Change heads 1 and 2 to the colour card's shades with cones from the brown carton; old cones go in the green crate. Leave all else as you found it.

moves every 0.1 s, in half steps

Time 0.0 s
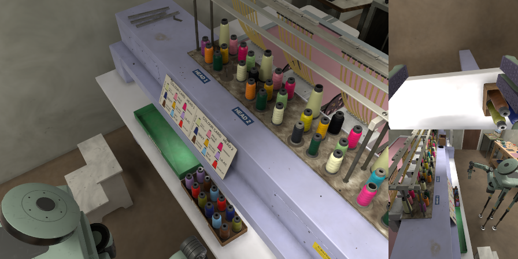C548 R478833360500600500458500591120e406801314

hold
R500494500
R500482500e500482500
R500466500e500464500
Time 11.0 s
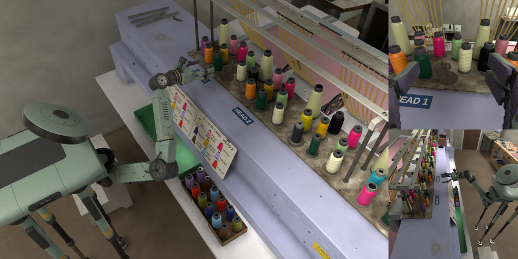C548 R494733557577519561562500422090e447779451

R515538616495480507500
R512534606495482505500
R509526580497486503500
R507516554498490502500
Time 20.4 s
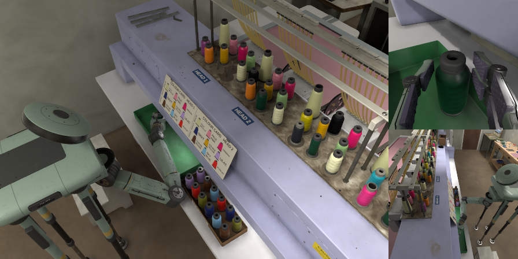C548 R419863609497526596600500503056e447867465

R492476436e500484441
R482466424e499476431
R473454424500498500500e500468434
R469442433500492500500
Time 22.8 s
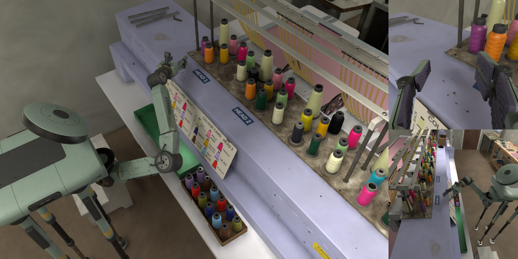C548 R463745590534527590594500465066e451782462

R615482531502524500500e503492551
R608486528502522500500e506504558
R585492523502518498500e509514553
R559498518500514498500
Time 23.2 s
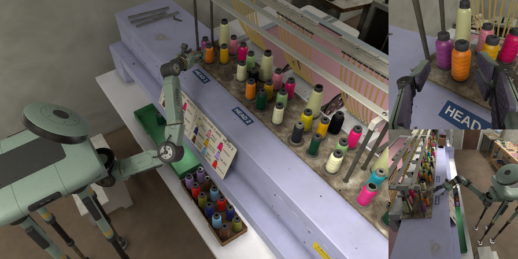C548 R485741596546526585588501452066e453782474

R533500509
hold
hold
hold
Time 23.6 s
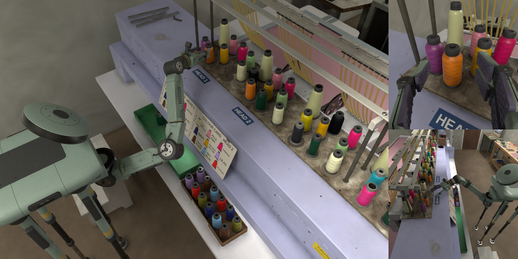C548 R489741597549526583586500449066e453782476

hold
hold
R507506513
R516514527
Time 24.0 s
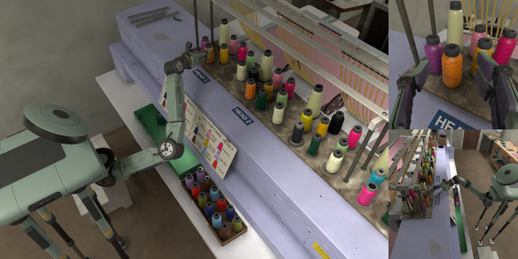C548 R491742599550526583586500449066e453782477

R523524542
R529526551502500500493
R532524553
R529520547
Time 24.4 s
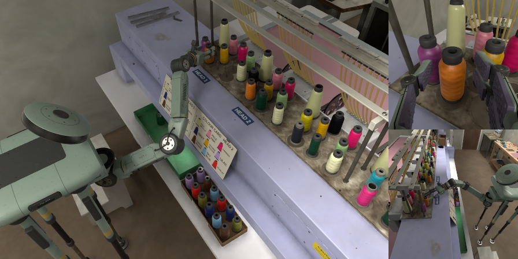C548 R497747610549526583586500449059e453784486

R523514538
R516510529500502500461
R510506516
hold
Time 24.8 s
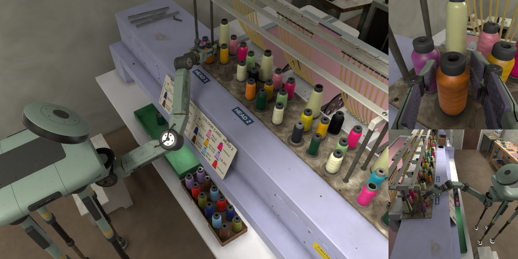C548 R500749615550526583586500448046e452785492

hold
hold
hold
R500496500
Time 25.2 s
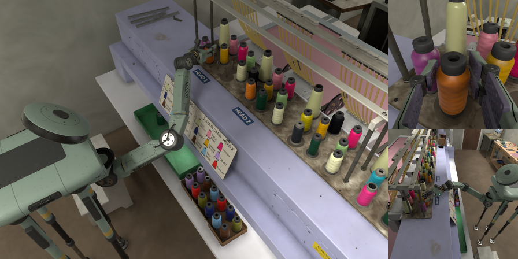C548 R500749615550526583585500448044e452785492

R500480500
R500460500
R498436498
R497424495
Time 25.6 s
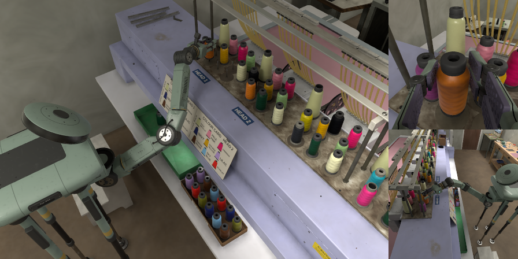C548 R500739615550526583586500448044e449780495

R485428477e483474516
R471446453e499492484
R460470427e514502442
R451490414
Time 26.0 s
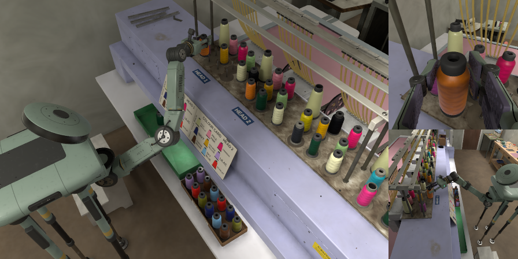C548 R493729603550525582585500448044e448777492

R458500429
R471502451
R485502479
hold
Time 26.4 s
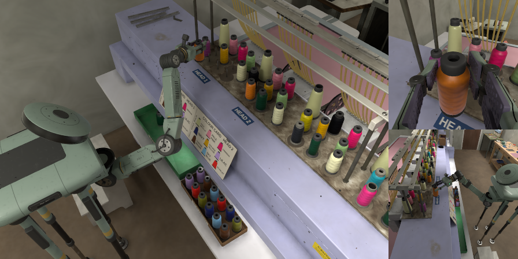C548 R487729594550526583585500448044e451778481

R500502500
hold
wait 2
R483504496500496500500
R461508488500494500500
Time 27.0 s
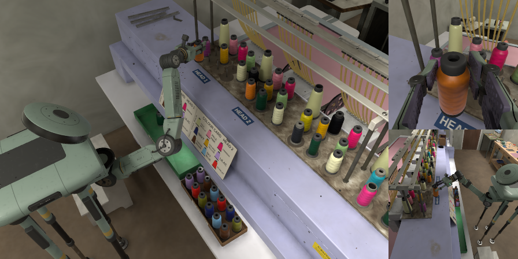C548 R486730594549526583586500449044e451778480

R434510479500492500500
R409514475500488500500
R396524473500484500500
R390534473498482500500
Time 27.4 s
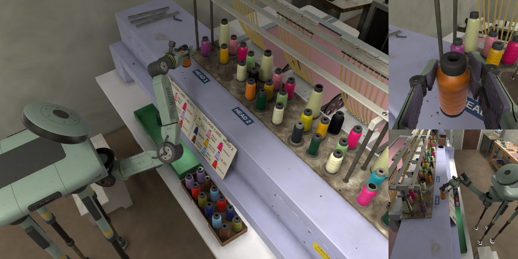C548 R468733588542525587590500456044e452781471

R395544478498482502500e511530473
R398554481498482502500e514538479
R405568486498482500500
R414580490498480500500
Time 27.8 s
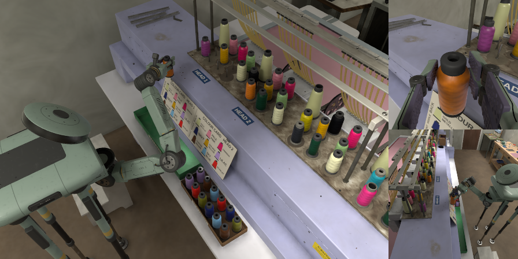C548 R445745584531525592595500468044e455789466

R423588496498480500500
R433596500498482500500
R442604504498484502500
R448610507500482502500
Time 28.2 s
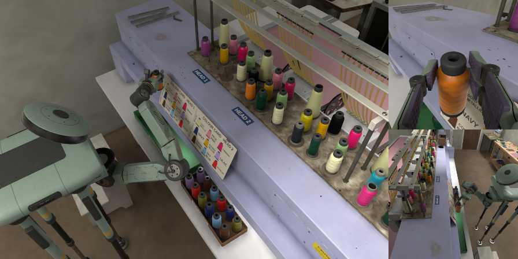C548 R430766583519526595598500481044e458802463

R455610510500482500500
R455612512498484500500
R460610513498484500500
R462614514498484500500
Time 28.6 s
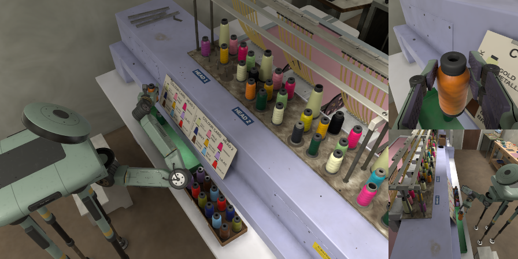C548 R420790586507526596600500493044e460820462

R467610517500484500500
R469610519500484500500
R472614520498484500500
R474614522498484500500
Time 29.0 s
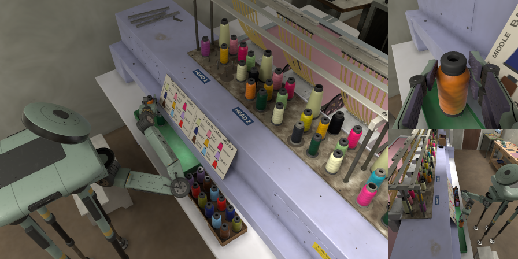C548 R414815590495525597600500505044e457841462

R478616523498484500500e473578487
R482612522498486500500e474564483
R487602515500490500500e473556479
R494594510500494500500
